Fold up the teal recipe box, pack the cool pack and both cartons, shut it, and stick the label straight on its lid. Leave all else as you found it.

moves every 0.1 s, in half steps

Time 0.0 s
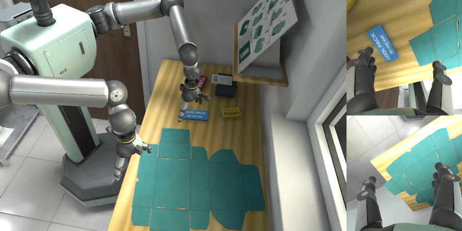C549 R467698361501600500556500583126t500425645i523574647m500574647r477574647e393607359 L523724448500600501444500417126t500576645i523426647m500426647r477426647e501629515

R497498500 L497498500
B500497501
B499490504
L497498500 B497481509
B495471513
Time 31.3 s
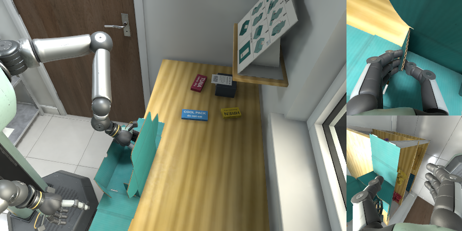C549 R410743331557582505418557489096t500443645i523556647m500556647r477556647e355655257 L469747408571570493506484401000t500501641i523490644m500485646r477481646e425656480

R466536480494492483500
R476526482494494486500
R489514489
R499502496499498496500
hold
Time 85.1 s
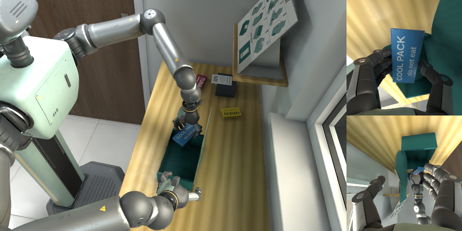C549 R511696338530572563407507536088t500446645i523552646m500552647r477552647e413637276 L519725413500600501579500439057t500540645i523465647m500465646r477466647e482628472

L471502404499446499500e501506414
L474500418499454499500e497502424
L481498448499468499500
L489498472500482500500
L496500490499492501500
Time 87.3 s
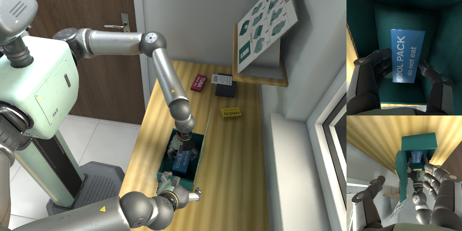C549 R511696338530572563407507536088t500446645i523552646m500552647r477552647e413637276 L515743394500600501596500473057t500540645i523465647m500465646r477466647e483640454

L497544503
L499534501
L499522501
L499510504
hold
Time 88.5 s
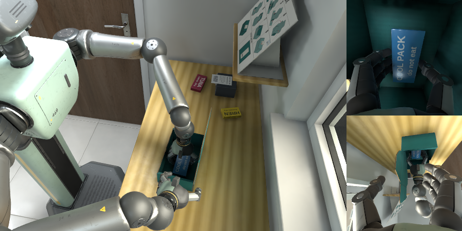C549 R511696338530572563407507536088t500446645i523552646m500552647r477552647e413637276 L514750394501600501596500473060t500542645i523464647m500464647r477465647e484645453

L497444503i500498500r500498500
L497422503t500504500i500493500m500493500r500493500
L499412504t500508500i500490500m500490500r500490500e493446507
L503414520t500510500i500489500m500488500r500488500e492442517
L507426544500502500500t500507500i500492500m500492500e494454540
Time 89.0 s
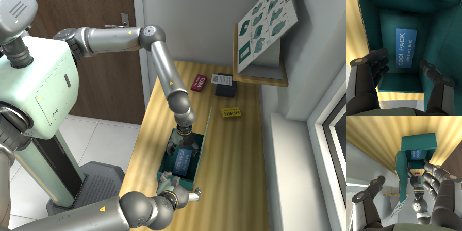C549 R511696337530571563407507536088t500446645i523552646m500552647r477552647e413637276 L515731395501600501596499473075t500548645i523455647m500455647r477455647e482632457

L516454583t500503500e499472569
L523482616499504501500e499484589
L527496631
L527496629500502500500
L526496630500504500500
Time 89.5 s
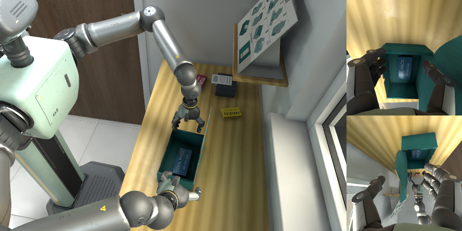C549 R511696338530572563407507536088t500446645i523552646m500552647r477552647e413637276 L521725424501600500596499471082t500551645i523451647m500451647r477451647e481627482

L524496626
L524496629503502500500
L526496630503502500500
L527494629500504500500e475496559
L526496627
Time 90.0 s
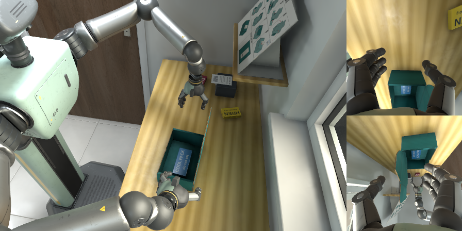C549 R511696338530572563407507536088t500446645i523552646m500552647r477552647e413637276 L529724459500600500594500467082t500551645i523451647m500451647r477451647e474626503

L527494626501502499500
L526496630501502499500
L526496627500504500500
L526496627
L526496627501504499500
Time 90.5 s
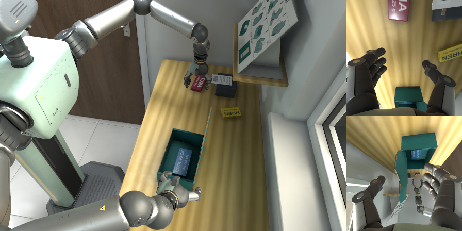C549 R511696338530572563407507536088t500446645i523552646m500552647r477552647e413637276 L536723493500600500594500465082t500551645i523451647m500451647r477451647e468628515

L526496627
L526500627501502499500
L524510617501502499500e523540483
L517544582e527558479
L509578548501502499500e524568479
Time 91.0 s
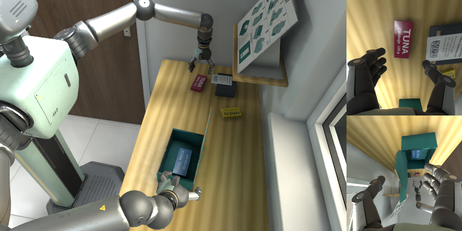C549 R511696338530572563407508536088t500446645i523552646m500552647r477552647e413637276 L543727524500600500593500463082t500551645i523451647m500451647r477451647e470636514

L503578520e516562484
L499558504
L496530499
L494506497500500500500
hold
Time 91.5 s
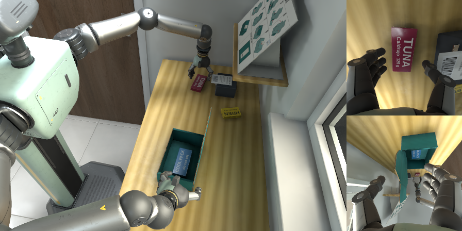C549 R511696338530572563407508536088t500446645i523552646m500552647r477552647e413637276 L543740527500600500592500462082t500551645i523451647m500451647r477451647e472645513

hold
hold
hold
L497498497
L496498496
hold
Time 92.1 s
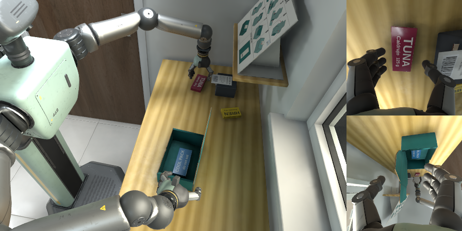C549 R511696338530572563407507536088t500446645i523552646m500552647r477552647e413637276 L544740527500600500592500462082t500551645i523451647m500451647r477451647e472645513

hold
hold
L494512506
L493528513
L493538510e508536489
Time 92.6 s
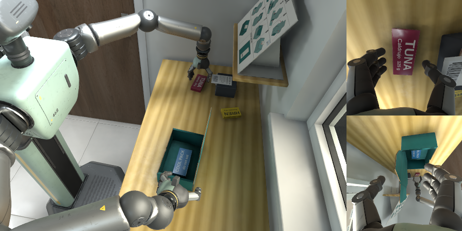C549 R511696338530572563407507536088t500446645i523552646m500552647r477552647e413637276 L543744528500600500592500462082t500551645i523451647m500451647r477451647e472647513

L496538501
L496534499
L499524499
L499510499
hold
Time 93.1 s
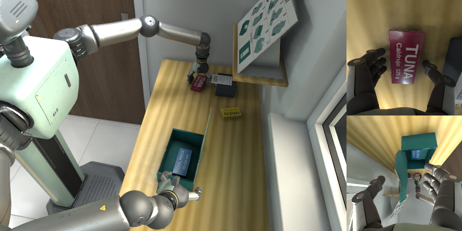C549 R511696338530572563407507536088t500446645i523552646m500552647r477552647e413637276 L543752528500600500592500462082t500551645i523451647m500451647r477451647e473653512

hold
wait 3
Lt500495500i500503500m500503500r500503500
Lt500491500i500507500m500507500r500506500
Lt500488500i500510500m500510500r500510500
Li500511500m500511500r500511500
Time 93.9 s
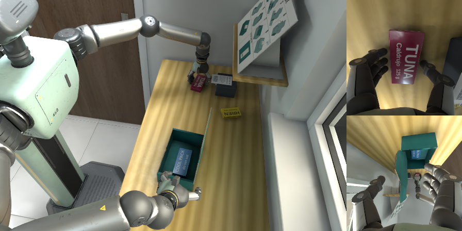C549 R511696338530572563407507536088t500446645i523552646m500552647r477552647e413637276 L543751528500600500592500462069t500544645i523457647m500457647r477456647e473653512

Lt500494500i500511500m500512500r500512500
Lt500494500i500511500m500511500r500511500
Lt500500499i500500499m500500499r500500499
Lt500494499i500500499m500500499r500500499
Lt500488498i500501499m500501499r500501499
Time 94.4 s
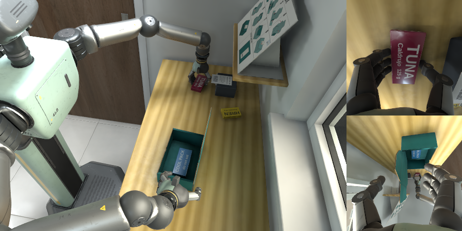C549 R511696338530572563407507536088t500446645i523552646m500552647r477552647e413637276 L543752528500600500592500462059t500541645i523464646m500464646r477464647e473653512

Lt500486498i500505499m500505499r500505499
Li500506499m500506499
Lt500488498i500508499m500508499r500508499
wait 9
L496496499
hold
hold
hold
hold
hold
hold
hold
L496472499
L496444499
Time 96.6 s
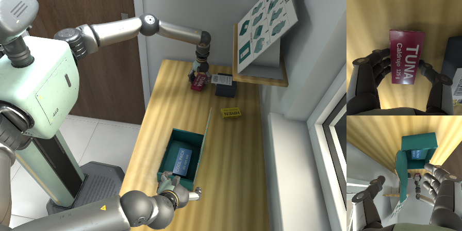C549 R511696338530572563407507536088t500446645i523552646m500552647r477552647e413637276 L543748528500600500592500462057t500539645i523464646m500464646r477464646e473652512

L496422499
L494414497
L493410496
L493414487
L486434455
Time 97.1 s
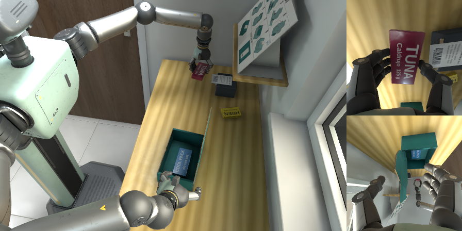C549 R511696338530572563407507536088t500446645i523552646m500552647r477552647e413637276 L543728527501600500592500462057t500539645i523464646m500464646r477464646e470639516

L479458419
L473480391500498500500
L470494377500496500500
L470500371500496500500e507480484
L470500371
